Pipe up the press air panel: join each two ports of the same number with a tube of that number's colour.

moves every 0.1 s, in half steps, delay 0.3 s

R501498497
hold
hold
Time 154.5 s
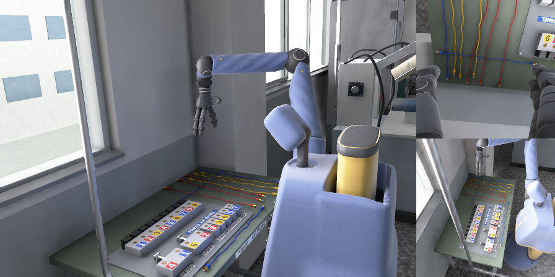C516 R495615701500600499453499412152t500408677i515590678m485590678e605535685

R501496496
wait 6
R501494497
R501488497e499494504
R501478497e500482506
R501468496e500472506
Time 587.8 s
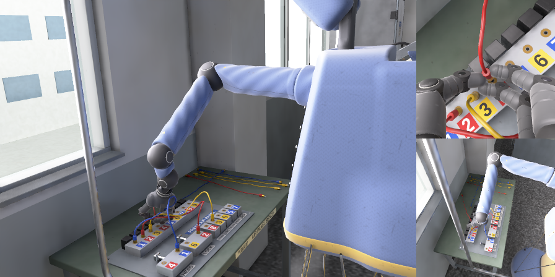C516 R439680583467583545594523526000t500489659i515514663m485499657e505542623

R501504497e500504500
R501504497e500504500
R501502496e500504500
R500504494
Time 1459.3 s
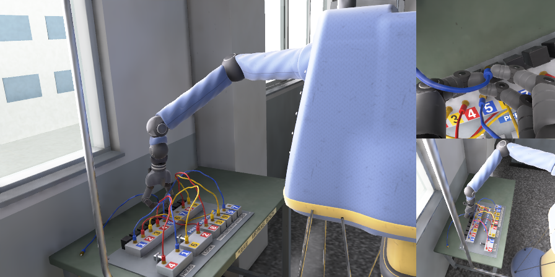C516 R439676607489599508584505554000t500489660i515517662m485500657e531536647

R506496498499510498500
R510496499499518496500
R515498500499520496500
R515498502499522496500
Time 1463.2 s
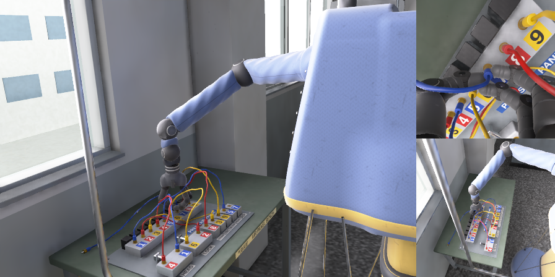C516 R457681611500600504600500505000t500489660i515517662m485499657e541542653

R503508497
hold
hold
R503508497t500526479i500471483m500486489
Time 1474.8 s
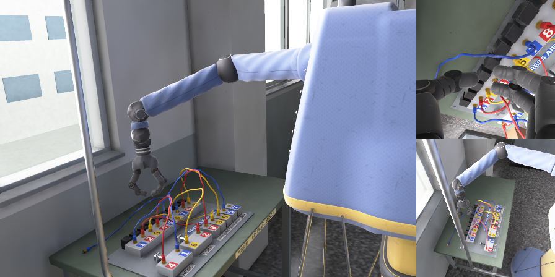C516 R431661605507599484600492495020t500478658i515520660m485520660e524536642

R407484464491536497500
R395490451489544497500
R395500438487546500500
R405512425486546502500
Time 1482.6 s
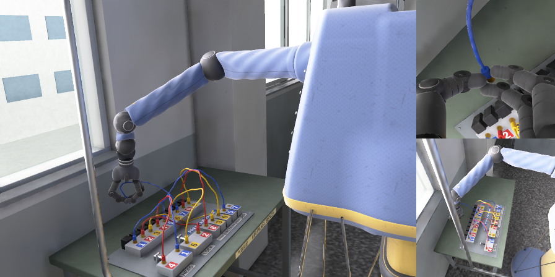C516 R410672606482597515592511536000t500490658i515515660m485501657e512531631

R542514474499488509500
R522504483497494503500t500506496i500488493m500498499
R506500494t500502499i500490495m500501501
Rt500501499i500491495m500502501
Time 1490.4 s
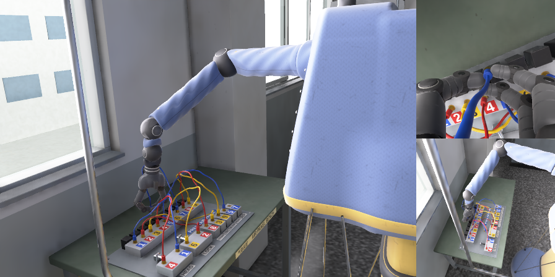C516 R432676597487599505584508553000t500489659i515517662m485501657e522530640

hold
hold
hold
hold
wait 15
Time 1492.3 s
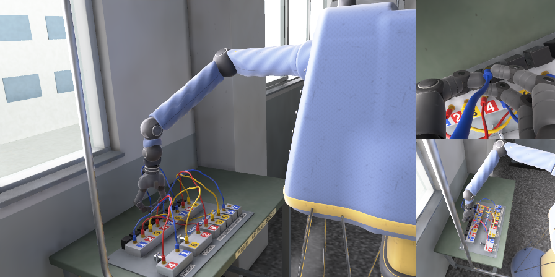C516 R432676597487599505584508553000t500489659i515517662m485501657e522529640

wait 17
R496476501
R489452505
R483426514499502498500e503458501
R486410523
R503400537501504497500t500512493i500485493m500496498
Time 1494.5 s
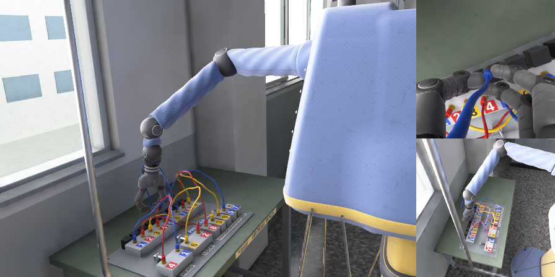C516 R432672598487599505584508553000t500489659i515517662m485501657e523526641

R524398551502508499500
R540404561502510499500t500512492e559442534
R549410564502510499500t500514490i500483491m500495496e563444533
R554414565502512499500t500516489i500481490m500493495
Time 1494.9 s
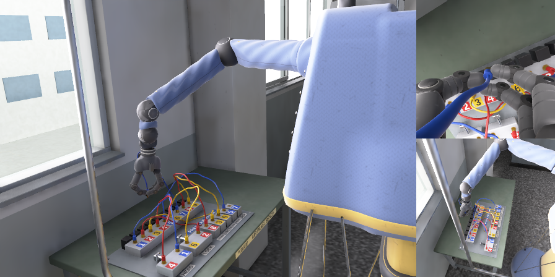C516 R431653605488599506586507551000t500489659i515517662m485501657e530513645

R561416567501514497500t500518487i500479488m500491494
R576428569503518495500t500520485i500478487m500490493
R588434569505520494500t500522484i500476486m500489492
R599444570508520491500e571468526
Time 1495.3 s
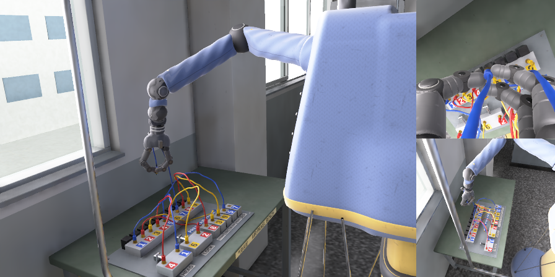C516 R442636619487599506590509543000t500489659i515517663m485500657e548504655

R502492493500498500500t500524483e489506497 B500500500
R475488479502492499500i500479485
hold
hold
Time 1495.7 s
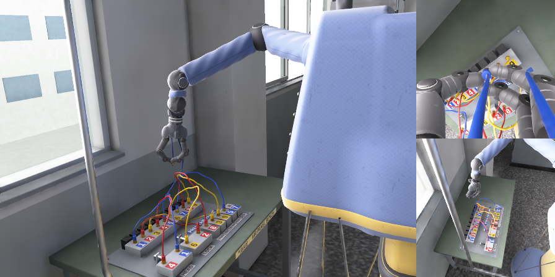C516 R458634629483598502595516527000t500486660i515513663m485497657e566508664

hold
hold
R500478506
R501480504
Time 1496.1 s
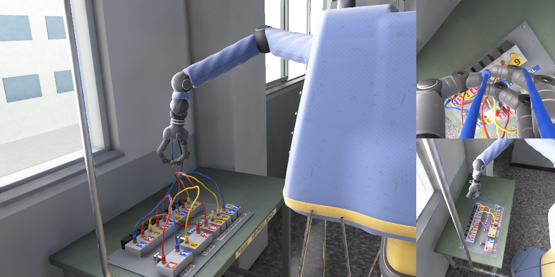C516 R455635626481598500594518528000t500487659i515514663m485498657e566508663

R501480502
R501480502
R499482503
R499484503
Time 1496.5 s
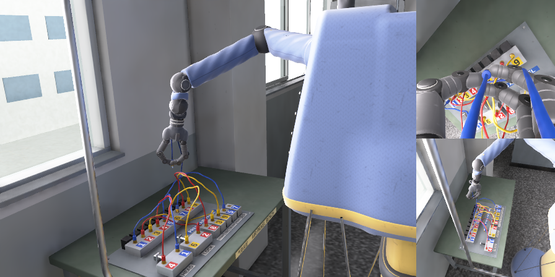C516 R455635626482598501594517529000t500487659i515514663m485498657e565508663

R499484503
R498484501
R498486501
hold
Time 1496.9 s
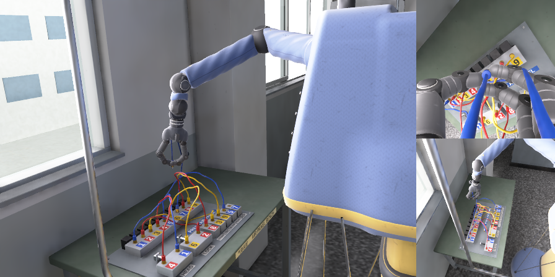C516 R455636626482598501594517529000t500487659i515514663m485498657e564508663

hold
R485496500508502493500
R468508499510504491500
R456520495508508487500
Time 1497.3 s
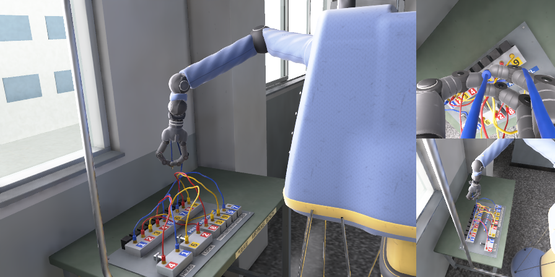C516 R455636626483598502594516529000t500487659i515515662m485498657e563508662

R451532492508514487500
R445546486507522489500
R442554482503532491500
R442560482502540493500e411550448
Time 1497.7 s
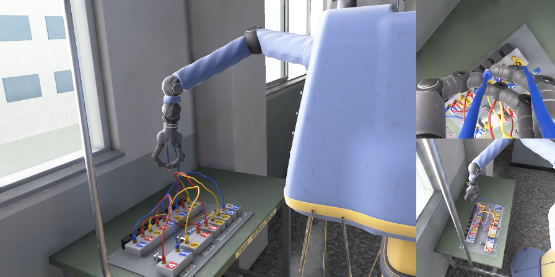C516 R448640626488599506597510524000t500489659i515516662m485498657e548510656

R442560482501544496500t500520485i500478487m500491493
R448554482499544496500t500522484i500476486m500490492
R458546486499544498500
R467542487500544500500
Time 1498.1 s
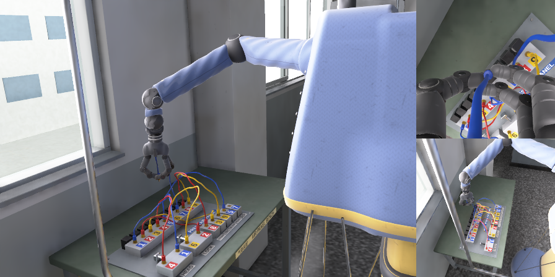C516 R435653623497600509600503498000t500489659i515517663m485498657e528520645

R471536488498540501500
R474532491499538503500
R476532491499540503500
R476532491499540503500
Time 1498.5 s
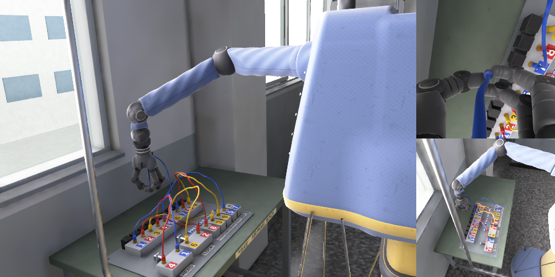C516 R426664620502600507594500465000t500490659i515517663m485498657e519531637

R477530493499540503500
R479526492499534503500
R486520494499526503500
R492508496499514503500t500519486i500478487m500492494
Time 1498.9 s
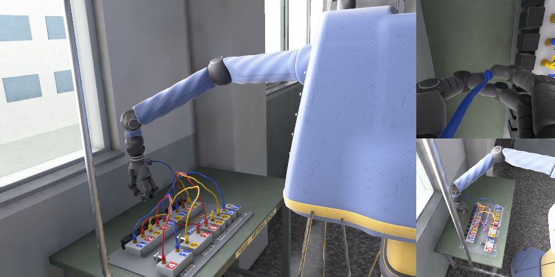C516 R420672618504600505579500438000t500490659i515517663m485498657e515541633

Rt500516489i500481490m500494496
Rt500513491i500484491m500497497
Rt500511493i500485492m500498498
hold
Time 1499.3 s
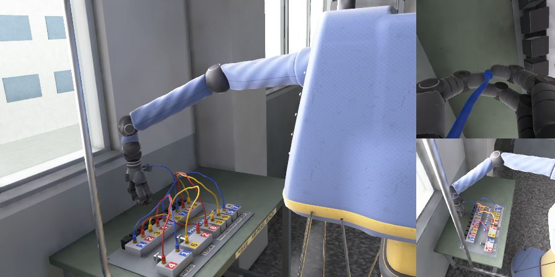C516 R417676617503600503567500426000t500490659i515517663m485498657e514545631

hold
hold
R498504501493508504500
R494510506486514509500
R493516511480518510500t500512492i500485492
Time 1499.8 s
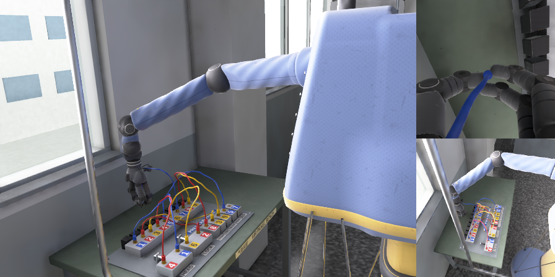C516 R417676617503600503568500426000t500489659i515516663m485500657e514545631

R491516511477522513500
R493518511476524516500t500514491i500483491m500495497e542538527
R491514511478526515500t500516489i500481490m500493495e544538526
R494510508485530513500t500518487i500479488m500491494
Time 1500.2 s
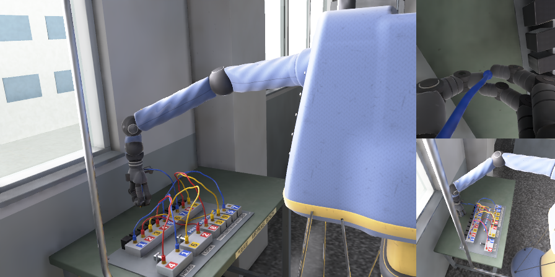C516 R415680619497600491559495419000t500490659i515516663m485500657e520551636

R497508505490532509500t500520485i500478487m500490493
R497498505494534508500t500522484i500476486m500489492
R501500502497536505500t500519487i500478488m500491494
R502500499499536504500t500516489i500481489m500494495
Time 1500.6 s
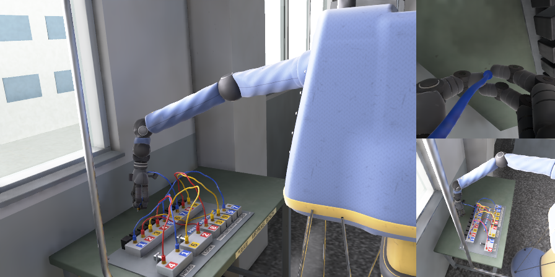C516 R413683621484597480541488410000t500490659i515516663m485499657e530558643

R501498502499536504500t500512492i500483491m500496497
R501500502499536504500t500511493i500485492m500498498
R501500502501534504500
R503500501501534504500t500512492m500496497
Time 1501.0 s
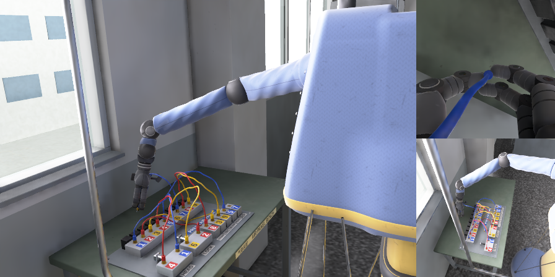C516 R412684622475595483515487402000t500490659i515517663m485499657e537562646

R502500499499536504500e514516506
R501498502500536506500i500484492
R501498502501536504500t500514490i500483490m500494496
R501498502501536504500t500514491i500483491
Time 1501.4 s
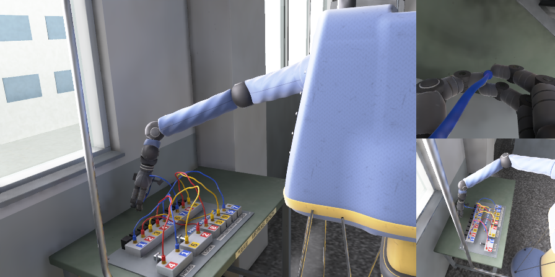C516 R412685624469595491489487402000t500490659i515517663m485500657e542566648

R502500499501536502500
R505498503503536501500t500511493i500485492m500497498
R504496501502534499500t500513491i500483491m500495497
R504498501502534499500t500511493i500485492m500497498
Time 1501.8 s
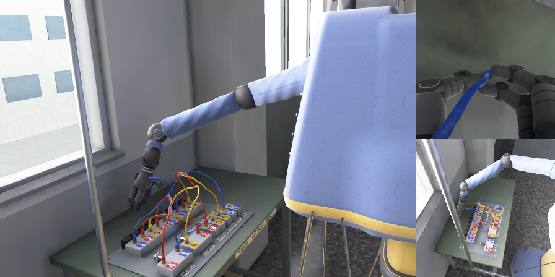C516 R412685625465594500462486409000t500490659i515517663m485500657e544570649

R503498503502536499500t500513491i500484491m500495497
R505498503502536499500t500511493i500485492m500497498e483508484
R504494501502536499500t500513491i500484491m500495497
R504494501500536500500t500515490i500482490m500494496
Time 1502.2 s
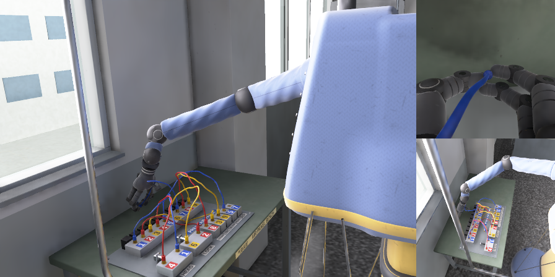C516 R413685626467594510438487422000t500490659i515517663m485500658e543573647

R504498501500536500500
R504498501502536499500
R504498501502534499500t500517488i500480489m500492495
R503496501502530499500t500515490i500482490m500494496
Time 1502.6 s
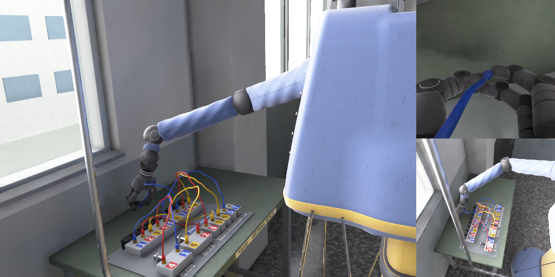C516 R414685627471594519419487443000t500490659i515517663m485500657e540574644

R503496501502524499500
R502496499500514500500t500511493i500485492m500497498
hold
hold
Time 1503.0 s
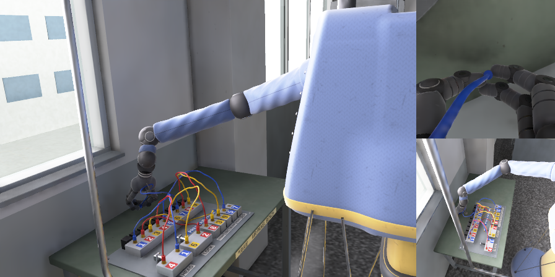C516 R414685628477594526408487464000t500490659i515517663m485500658e536577640

hold
R489498491505490503500
R475500487511480509500e501496504
R467500487512474513500
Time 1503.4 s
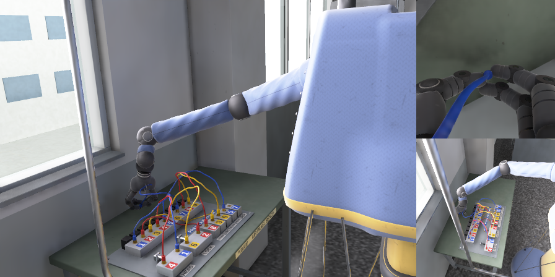C516 R415685629478594527406487468000t500490659i515517663m485500658e536577640

R462500487511470515500t500513491i500484491m500495497
R462502485510468520500t500515490i500482490m500494496
R462504487510468520500t500517488i500480489m500492495
R461502483510468520500t500519486i500478487m500491493
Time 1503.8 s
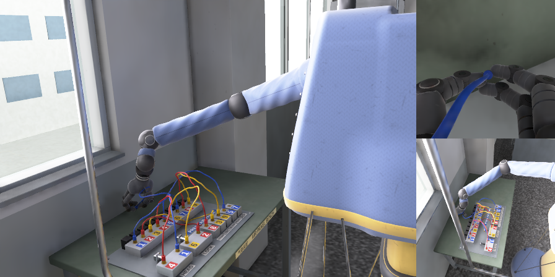C516 R407686626465589529415483450000t500490659i515517663m485500658e537576641

R459500475508466520500t500521484i500477486m500489492
R457500461504464520500i500476486m500488492e506498505
R454498447503464518500t500521484e496498499
R456498438503464516500e491504492
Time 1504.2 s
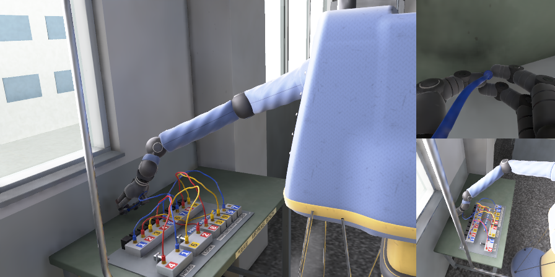C516 R397687622447581524433477430000t500490659i515517663m485499657e541576644

R457500436500464515500e488508487
R456498438500464515500e483508484
R458500438498466513500e480512481
R460498437497470511500e476514478
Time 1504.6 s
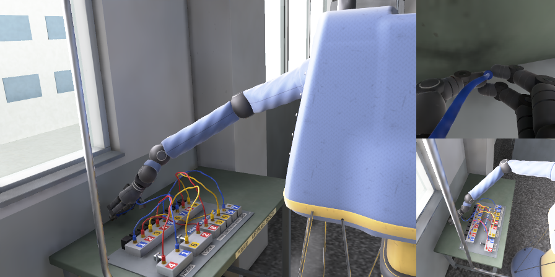C516 R387687610434574509457472414000t500490659i515517663m485498657e538576642

R461498437499472509500e473512473
R466498439499476509500e470512472
R470496444498482507500
R485498465499488503500
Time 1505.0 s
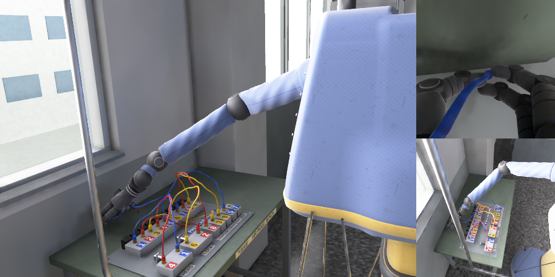C516 R377688596428569492480469407000t500490659i515517663m485498657e533578638

R496498489t500519486i500478487m500492493
R501496497t500516489i500480489m500494495
Rt500513492i500483491m500497497
R500496494t500511493i500485492m500498498
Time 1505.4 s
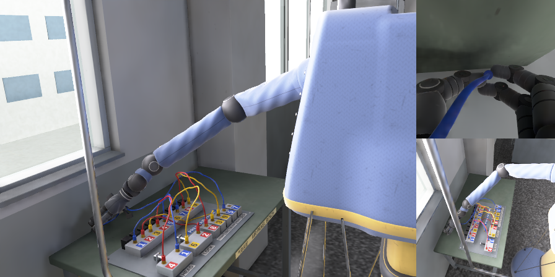C516 R373688588427567485490468406000t500490659i515517663m485498657e529578634

R492498480496498501500
R480498464490498501500
R475498453487496500500
R473498452485498498500
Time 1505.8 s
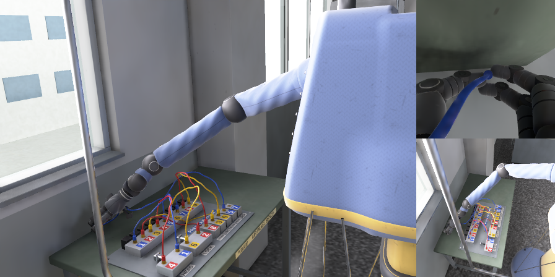C516 R372688586427566483490466406000t500490659i515517663m485500658e529579634

R480496464484506495500
R490496482482516491500e486508481
R497494490482520489500
R500496494484520488500
